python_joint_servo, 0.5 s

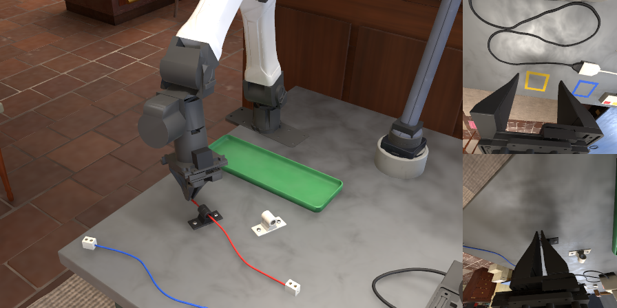R joints 13 12 112 48 79 -59, 375 -235 887, 9 21 -97, -95 31 -2, 6. L joints 1 25 73 82 90 4, 398 293 984, -1 1 -100, -6 100 1, 75. Camera 886 317 1495, -62 -54 -57, -66 75 0
right.servo_j([0.218, 0.208, 1.955, 0.845, 1.382, -1.027])
right.gripper.move(0.006)
left.servo_j([0.015, 0.442, 1.272, 1.435, 1.576, 0.071])
left.gripper.move(0.075)

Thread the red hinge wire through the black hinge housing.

right.servo_j([0.051, 0.141, 2.071, 0.845, 1.381, -1.175])
right.gripper.move(0.000)
